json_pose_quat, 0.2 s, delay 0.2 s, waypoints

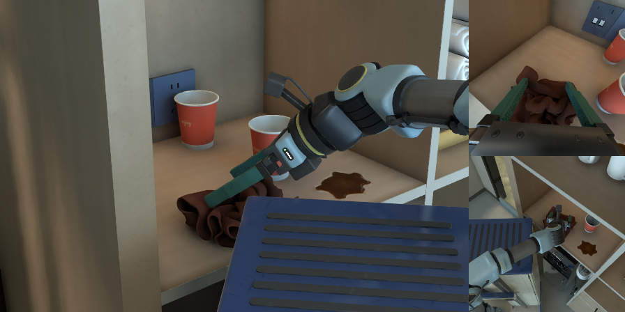R 520 339 51, 19 76 -62, 97 -25 0, 80. Camera -443 196 528, 90 13 -41, 13 -99 -1
{"arm": {"position": [0.520, 0.339, 0.051], "rotation": [0.268, -0.712, -0.551, -0.343], "gripper": 0.080}}

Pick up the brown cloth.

{"arm": {"position": [0.524, 0.343, 0.020], "rotation": [0.266, -0.714, -0.549, -0.344]}}
